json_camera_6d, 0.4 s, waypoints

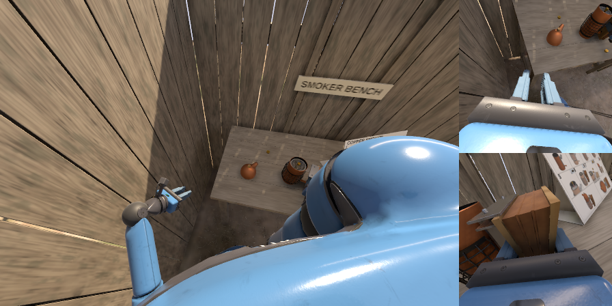R 505 164 897, 50 -61 61, 85 46 -25, 58. L -198 174 686, 44 -9 89, 81 46 -36, 26. Base. Head -25 52. Camera 904, 0 -61 -79
{"right": {"position": [0.505, 0.164, 0.897], "rotation": [0.125, -0.645, -0.754, 0.855, 0.456, -0.248], "gripper": 0.058}, "left": {"position": [-0.198, 0.174, 0.686], "rotation": [0.373, -0.885, -0.277, 0.814, 0.456, -0.359], "gripper": 0.026}, "base": [0.000, 0.000, 0.000], "head": [-0.437, 0.910]}

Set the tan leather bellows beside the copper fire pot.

{"right": {"position": [0.505, 0.168, 0.903], "rotation": [0.136, -0.641, -0.756, 0.854, 0.462, -0.238], "gripper": 0.074}, "left": {"position": [-0.198, 0.173, 0.686], "rotation": [0.373, -0.885, -0.278, 0.814, 0.456, -0.359], "gripper": 0.026}, "base": [0.000, 0.000, 0.000], "head": [-0.437, 0.910]}
